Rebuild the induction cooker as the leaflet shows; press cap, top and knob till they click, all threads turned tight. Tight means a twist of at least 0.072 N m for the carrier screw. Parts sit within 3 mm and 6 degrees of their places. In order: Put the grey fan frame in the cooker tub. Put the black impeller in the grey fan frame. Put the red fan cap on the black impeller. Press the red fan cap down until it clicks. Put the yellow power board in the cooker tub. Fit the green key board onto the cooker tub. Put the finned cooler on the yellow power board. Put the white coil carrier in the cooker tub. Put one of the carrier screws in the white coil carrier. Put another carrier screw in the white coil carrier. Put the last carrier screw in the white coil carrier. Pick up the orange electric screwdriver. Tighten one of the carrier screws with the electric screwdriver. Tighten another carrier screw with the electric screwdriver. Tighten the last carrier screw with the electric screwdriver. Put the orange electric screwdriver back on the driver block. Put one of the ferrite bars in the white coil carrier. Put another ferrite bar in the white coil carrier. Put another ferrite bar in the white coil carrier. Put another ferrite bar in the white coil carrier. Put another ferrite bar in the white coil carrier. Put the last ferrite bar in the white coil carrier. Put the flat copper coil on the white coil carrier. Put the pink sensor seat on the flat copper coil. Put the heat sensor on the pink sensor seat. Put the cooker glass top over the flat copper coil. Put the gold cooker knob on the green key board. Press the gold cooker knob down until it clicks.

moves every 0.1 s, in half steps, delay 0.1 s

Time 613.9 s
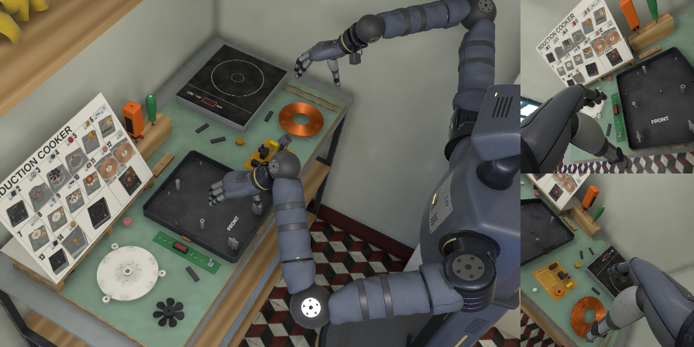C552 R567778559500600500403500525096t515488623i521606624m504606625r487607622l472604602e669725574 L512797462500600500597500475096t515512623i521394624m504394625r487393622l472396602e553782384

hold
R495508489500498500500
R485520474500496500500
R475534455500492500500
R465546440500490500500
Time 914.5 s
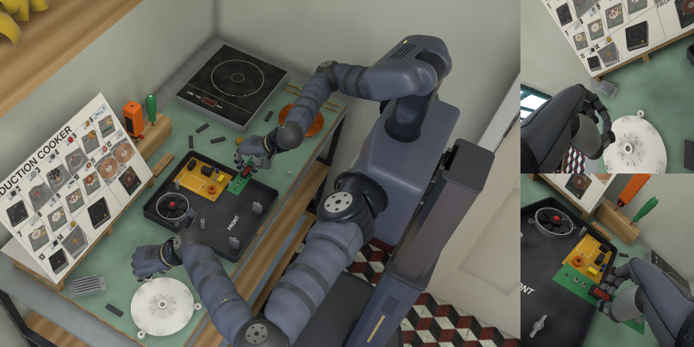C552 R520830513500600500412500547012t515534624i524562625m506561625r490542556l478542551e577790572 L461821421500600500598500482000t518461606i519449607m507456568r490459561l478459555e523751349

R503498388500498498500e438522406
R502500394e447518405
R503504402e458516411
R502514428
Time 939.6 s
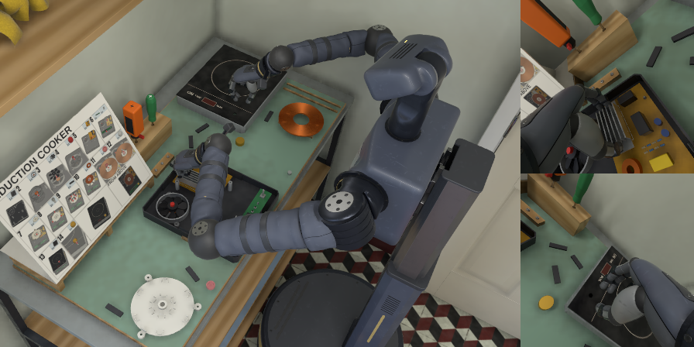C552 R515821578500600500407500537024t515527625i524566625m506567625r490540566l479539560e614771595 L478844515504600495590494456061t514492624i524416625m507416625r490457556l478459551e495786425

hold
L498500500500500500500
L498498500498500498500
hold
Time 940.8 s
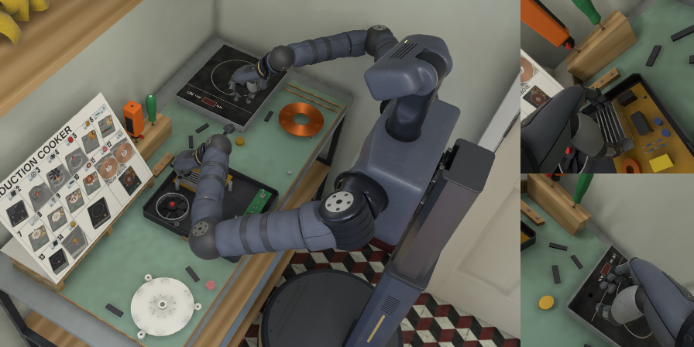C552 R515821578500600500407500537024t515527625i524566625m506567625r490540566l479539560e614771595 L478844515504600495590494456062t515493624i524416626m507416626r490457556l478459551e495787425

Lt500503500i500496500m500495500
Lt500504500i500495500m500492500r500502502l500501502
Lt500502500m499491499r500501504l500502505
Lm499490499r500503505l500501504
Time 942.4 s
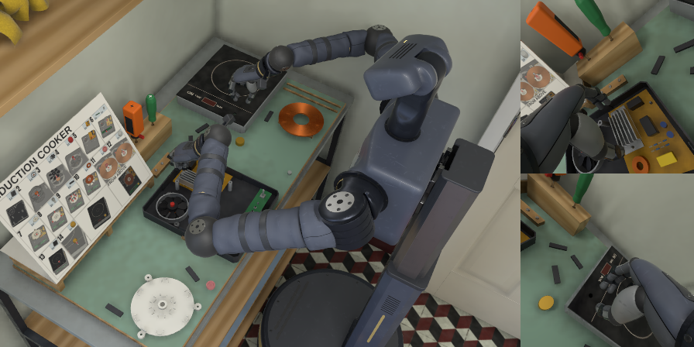C552 R514821578500600500407500537024t515527625i524566625m506567625r490540566l479539560e614771595 L478835515505600495590493456074t514498624i524409626m506409625r490460566l478461559e493783425

Lt501504500i497494500m499517494
Lt501509500i494489499m499535480
Lt500512499i493488498m500542459
Lt500510498i494492498m501527458
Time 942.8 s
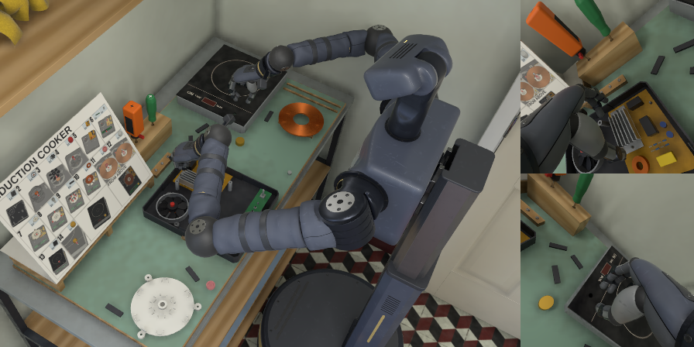C552 R515821578500600500407500537024t515527625i524566625m506567625r490540566l479539560e614771595 L478835515505600495590493456072t515503624i521402626m505429617r490460566l478461559e493783425

Lt500505499i498497499m501510473
Li499499500
Lm500501497
hold
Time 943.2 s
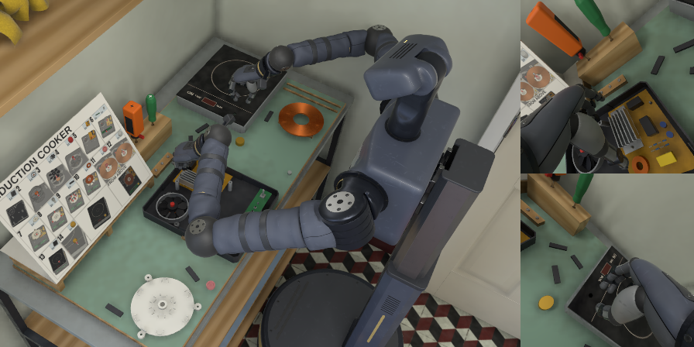C552 R515821578500600500407500537024t515527625i524566625m506567625r490540566l479539560e614771595 L478835515505600495590493456072t515512623i516394624m506456575r490460566l478461559e493783425

Lt500498501i499505502m500500499
L498500482500504500500t500490502i500512502
L495502457500508500500t500488501i500511501
L492504431502510500500t500487501i500509500e495490423
L488504412502514500500t500492500i500505498e497484403
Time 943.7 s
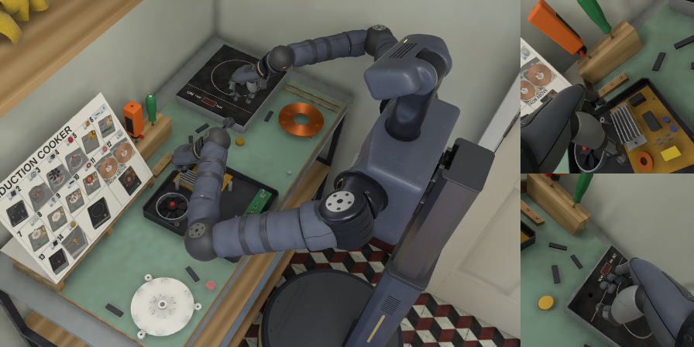C552 R515822579500600500407500537024t515527625i524566625m506567625r490540566l479539560e614771595 L477835511504600494588493454059t515505624i515406627m506456574r490460566l478461559e493783420

L487504404502516500500i500508489e504482394
L487504404502516500500t500499497i500511483e510480394
L489502406502516500500t500495493i501510485
L489504404502516500500t501489485i502509492
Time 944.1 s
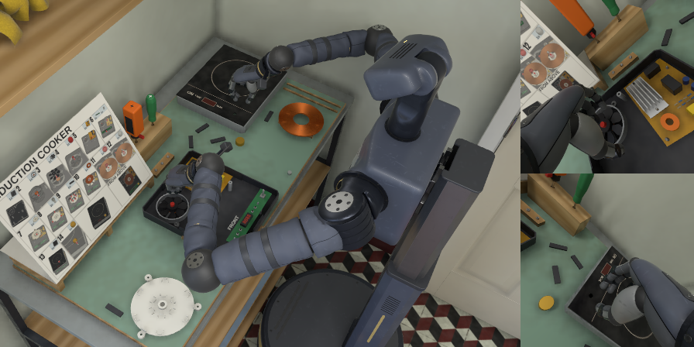C552 R514821578500600500407500537024t515527625i524566625m506567625r490540566l479539560e614771595 L475836494503600496584495446045t515496625i515416620m506456574r490460566l478461559e494779398

L487504404502514500500t501490484i502509497
L487504404502514500500t501490489i501506500
L487504404500516500500t501491495i500504500
L487504404500516500500t500499500i500503500
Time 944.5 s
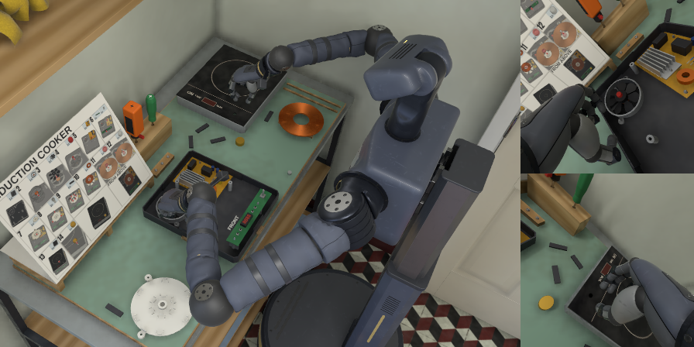C552 R514821578500600500407500537024t515527625i524566625m506567625r490540566l479539560e614771595 L472837471502600497576496435025t516483608i517430608m506456574r490460566l478461559e500773377

L487506406502516500500t499503500i500501500
L487506406502516500500t500498500
L487504404502516500500
L487504404502514500500
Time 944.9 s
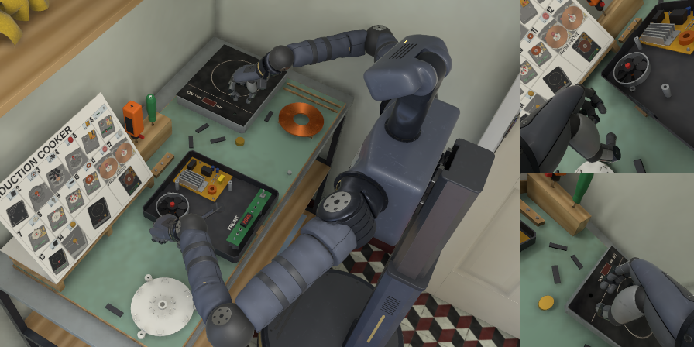C552 R514821578500600500407500537024t515527625i524566625m506567625r490540566l479539560e614771595 L470838451501600497568497427022t516481607i517432608m506456574r490460566l478461559e510764361

L487504404502514500500t500499499i500501499
L487504404502516500500t500498500i500499500
L487506406502516500500t500498500i500499500
L487508406502516500500
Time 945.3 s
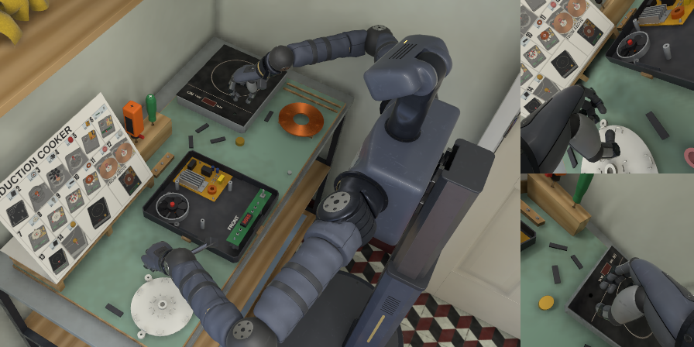C552 R514821578500600500407500537024t515527625i524566625m506567625r490540566l479539560e614771595 L467839430501600499559499419018t517477606i517432607m506456574r490460566l478461559e520755351

L489518422500514500500
L492530447500510500500
L497538473
L499538488500502500500
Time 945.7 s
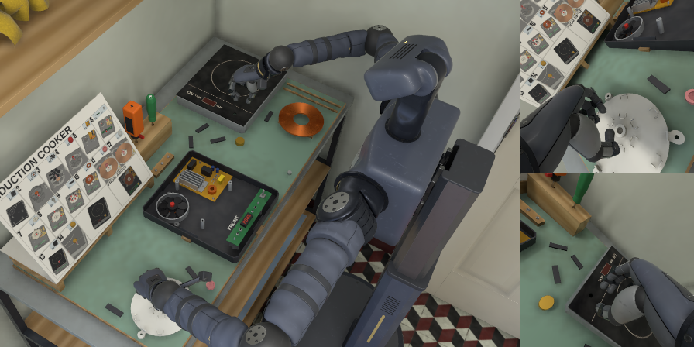C552 R515821578500600500407500537024t515527625i524566625m506567625r490540566l479539560e614771595 L465842414500600500552499414017t517475607i517431608m506456574r490460566l478461559e524751348

L500528496
hold
hold
hold
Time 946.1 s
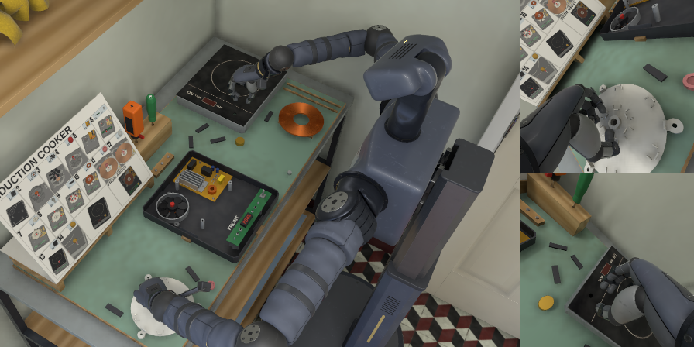C552 R514821578500600500407500537024t515527625i524566625m506567625r490540566l479539560e614771595 L465848412500600500551499414017t517475607i517431608m506456574r490460566l478461559e523753349

hold
L504506502
L508514503
L508518503502502500500
L502516500
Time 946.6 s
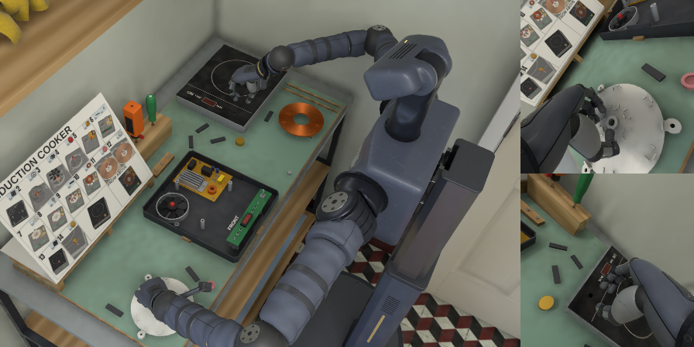C552 R514821578500600500407500537024t515527625i524566625m506567625r490540566l479539560e614771595 L465849412500600500551499414017t517475607i517431608m506456574r490460566l478461559e523753349

L500512500500500500500
hold
hold
Lt501496500i500504500
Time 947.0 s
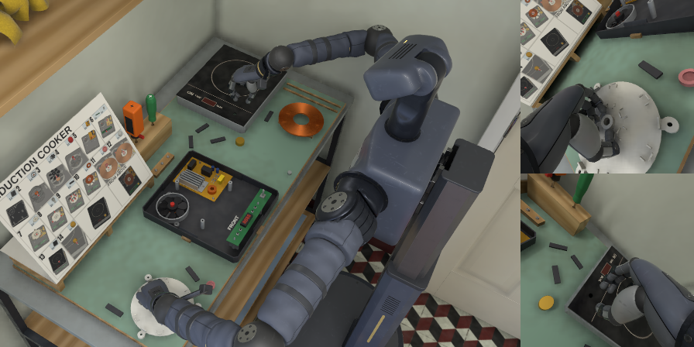C552 R514821578500600500407500537024t515527625i524566625m506567625r490540566l479539560e614771595 L466852413500600500550500414017t517475607i517431608m506456574r490460566l478461559e522755349

Li500505500
Lt501496500i501505500
Li501505500
Lt500498500i501505500
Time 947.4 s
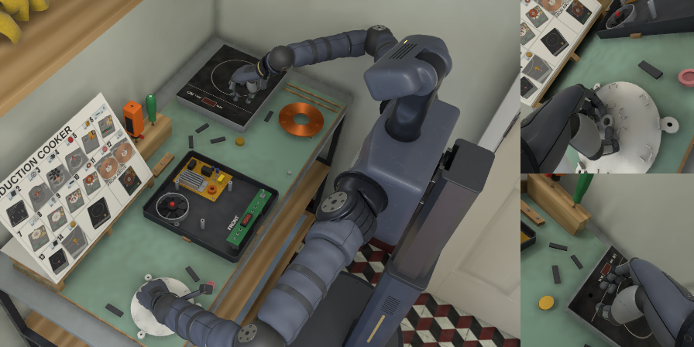C552 R514821578500600500407500537024t515527625i524566625m506567625r490540566l479539560e614771595 L466852413500600500550500414012t517472607i517434608m506456574r490460566l478461559e522755349

Lt500502499i500501499
Lt500498498i500504498m500500499r500500498l501499499
Lt500493496i501507496m500500497r500500497l501500497
Lt501490496i502509496m500500497l501500497
Lm500500497r500500497l501500497
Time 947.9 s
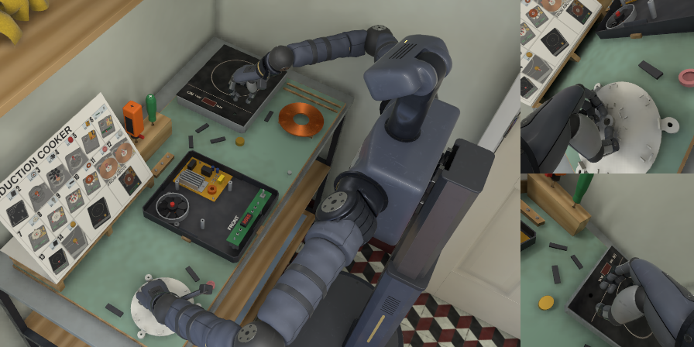C552 R514821578500600500407500537024t515527625i524566625m506567625r490540566l479539560e614771595 L466852413500600500550500414009t518472606i518438607m506456573r490460565l479461559e522754349

Lt501489496i502511495m500500497r500500497
Lm500500497r500500497l500500498
Lm500500497r500500497l500500498
L500496500
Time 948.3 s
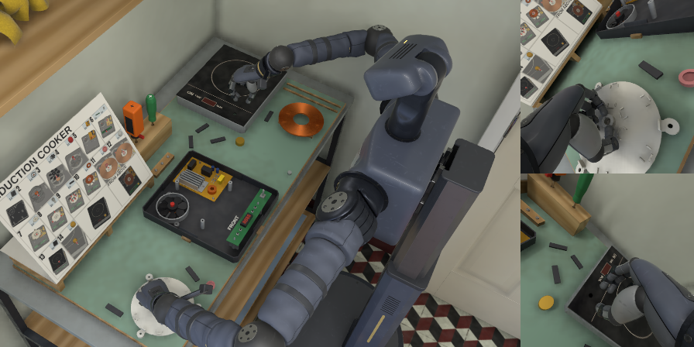C552 R515821578500600500407500537024t515527625i524566625m506567625r490540566l479539560e614771595 L466852413500600500550500414008t518470607i519437608m506456569r491460561l479461555e522754349

L502476502m500500497r500499497l500499498
L501452506
L505434523500496500500t501489494m500500497l500499498
L513430544500492500500m500499498r499499499l500499499
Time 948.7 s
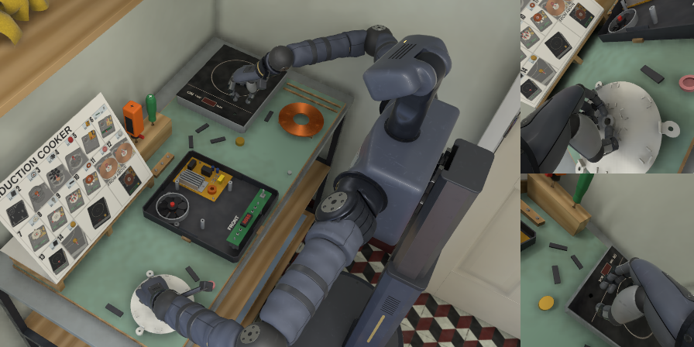C552 R514822578500600500407500537024t515527625i524566625m506567625r490540566l479539560e614771595 L466847413500600500550500414008t518470607i519438608m506456565r491459558l479460552e524752348

L518446569500486500500
L524468587500482498500
L526486602500480498500r500499499l500499499
L526494606500480500500e451534537
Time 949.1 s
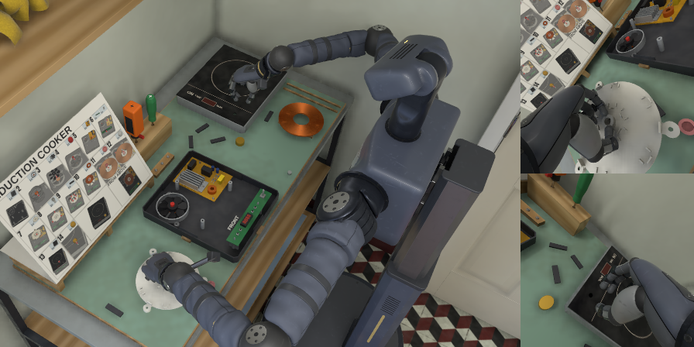C552 R515821578500600500407500537024t515527625i524566625m506567625r490540566l479539560e614771595 L470836426500600500558500418009t518470607i519438608m506455563r490459557l478459551e523752348

L528498606500480502500e446542548
L526494608500478502500e443548558
L530498606500478500500
L528498608500478500500
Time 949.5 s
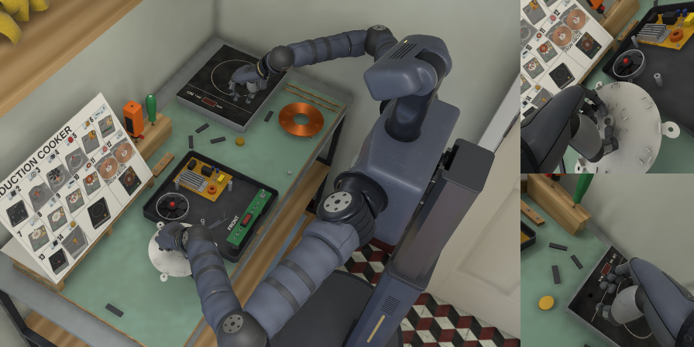C552 R514821578500600500407500537024t515527625i524566625m506567625r490540566l479539560e614771595 L475835449500600499569499428009t518470607i519438608m506455563r490458556l478458551e512761358

L528500606500478500500
L530498606500480500500
L530498606500480500500e457554610
L528498606500480500500e462548616
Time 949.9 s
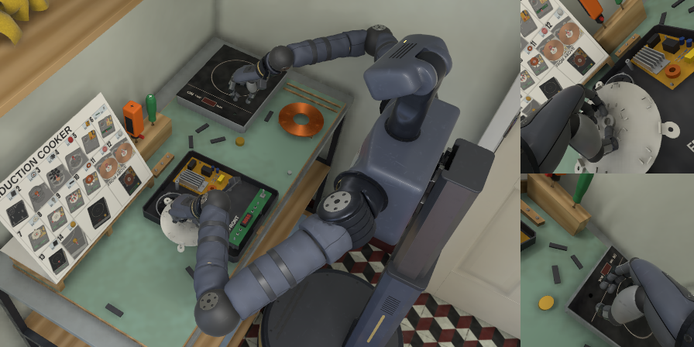C552 R514821578500600500407500537024t515527625i524566625m506567625r490540566l479539560e614771595 L481835472500600500580499440009t518470607i519438608m506455563r490458556l478458551e501774376

L527500600500480500500e472542616
L526506590500482500500
L517518560500488502500
L509528529
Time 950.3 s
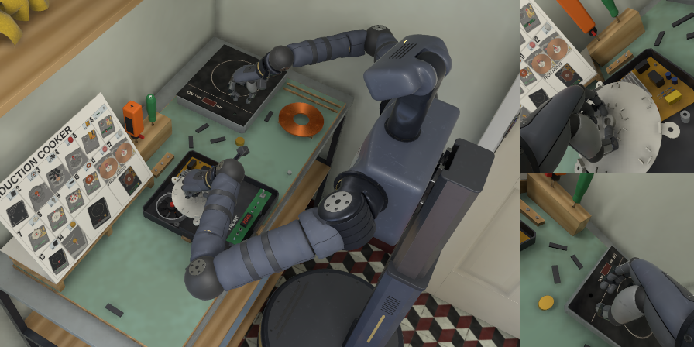C552 R514822578500600500407500537024t515527625i524566625m506567625r490540566l479539560e614771595 L486835491501600500587499451009t518470607i519438608m506455563r490458556l478458551e495783401

L503522508
L502510500
hold
hold
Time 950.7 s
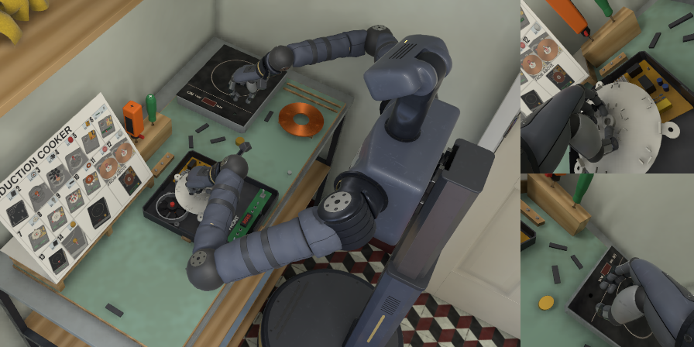C552 R514821578500600500407500537024t515527625i524566625m506567625r490540566l479539560e614771595 L488839497500600500589500454009t518470607i519438608m506455563r490458556l478458551e496787406

L500500500502496498500
L500502500502494496500
L500504500503494494500
L500502500503494494500
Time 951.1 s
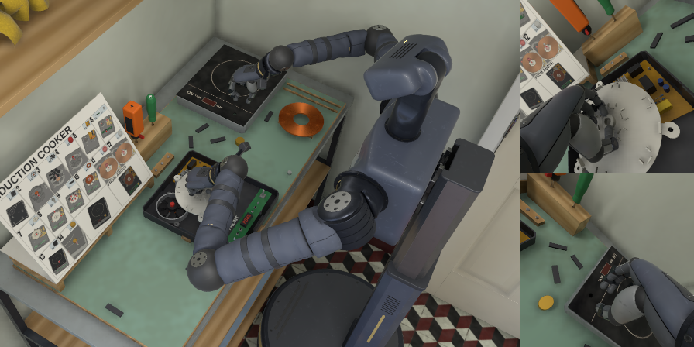C552 R514821578500600500407500537024t515527625i524566625m506567625r490540566l479539560e614771595 L487840497501600501590499456009t518470607i519438608m506455563r490458556l478458551e496787405

hold
hold
hold
L502500500
L502502500
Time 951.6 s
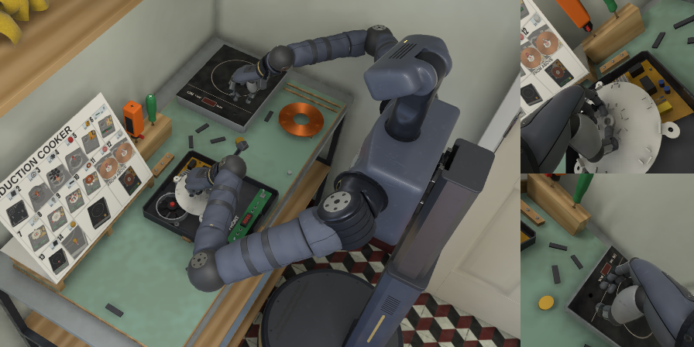C552 R514821578500600500407500537024t515527625i524566625m506567625r490540566l479539560e614771595 L488840497504600502591497458009t518470607i519438608m506455563r490458556l478458551e496787405

L502506500
L500508500
L500510500
L500510500
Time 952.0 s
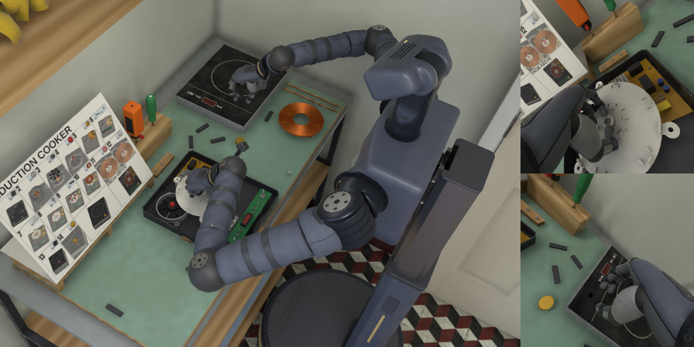C552 R514821578500600500407500537024t515527625i524566625m506567625r490540566l479539560e614771595 L488841497504600502591497458009t518470607i519438608m506455563r490458556l478458551e496788405

hold
L500502498
hold
hold
R500494484500496500500 Lt501494498i500506498
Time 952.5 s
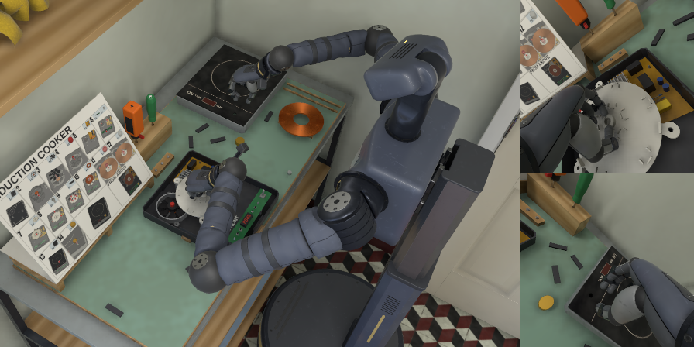C552 R515821578500600500407500537024t515527625i524566625m506567625r490540566l479539560e614771595 L488843497504600502591497458009t518470607i519438608m506455563r490458556l478458551e497788405

R498486464500492500500 Lt500500501i500501500
R497478443500488500500 Lt500502500i500499500
R497476435500486500500 Lt500503501i500497500
R498486445500488500500 Lt500504500i500496500
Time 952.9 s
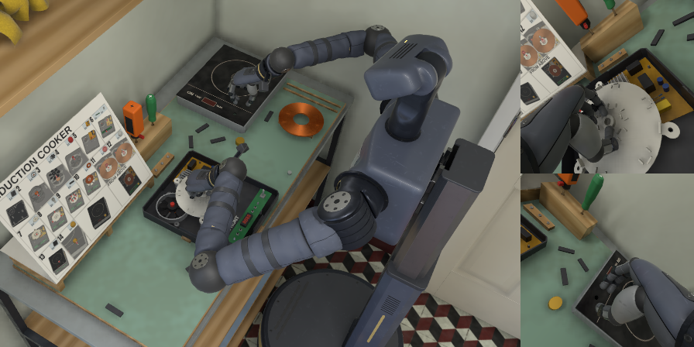C552 R514820573500600500406500534024t515527625i524566625m506567625r490540566l479539560e612771595 L488842497504600502591497458009t517471607i518437608m506455563r490458556l478458551e497788405

R500500466 L500498500
R502504484500498500500 L500484502t500501499i500498500m500501503r500501502l500501502
R500502496500498500500 L500466502498500502500t500499499i499499500m500500506r500501504l500501503
L500446500498500504500m500500506l501502506e485472508
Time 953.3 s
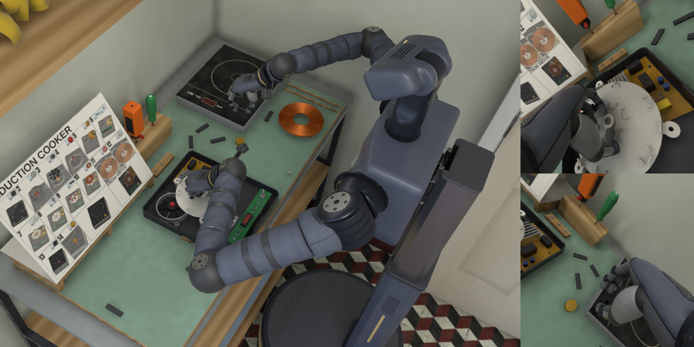C552 R514818563500600500404499527024t515527625i524566625m506567625r490540566l479539560e610772594 L488842497504600502591497458015t518475607i518433608m506456564r490458557l478458551e497788405

R500500500 L502436500498500504500m500500506r500501506l500501504
L500444500498500504500m500501505l500500503
L502462502498500504500r500501505l500500502
L502482500m500500502r500500502
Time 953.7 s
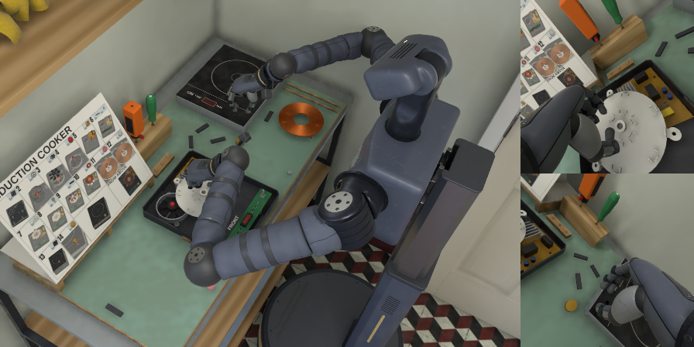C552 R514818563500600500404500527024t515527625i524566625m506567625r490540566l479539560e610772594 L488830497501600500591499458014t518474607i517433608m506456572r490460563l478460557e494783407

L500494500r500500502
Ll501500501
hold
B500500501
Ll500501501 B500500511
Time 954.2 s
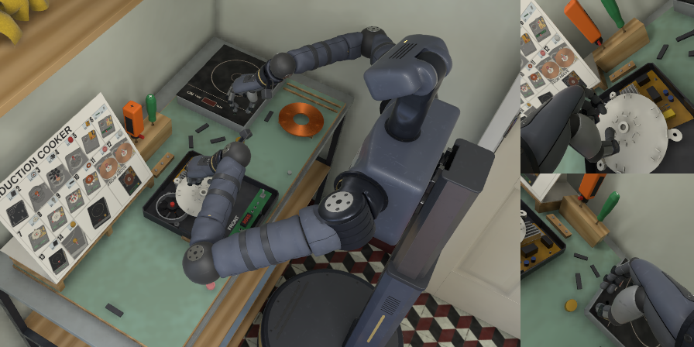C552 R514818563500600500404500527024t515527625i524566625m506567625r490540566l479539560e610772594 L488828497500600500591500458014t518474607i517433608m506456574r490460566l479460559e493782407

B500500528
R498500496 L498500496 B500500546
R497500494 B500500557
B500500560
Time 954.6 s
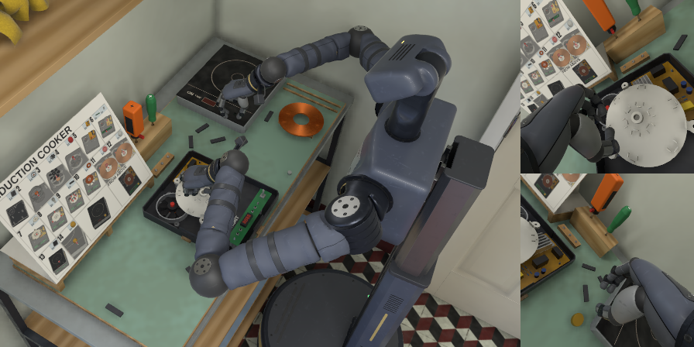C552 R505818554499600500402499518024t515527625i524566625m506567625r490540566l479539560e600772594 L485828485500600499594500467014t518474607i517433608m506456574r490460566l479461559e497782399

R498500498 B500500555
B500500542
R502500504 B500500523
R504500504
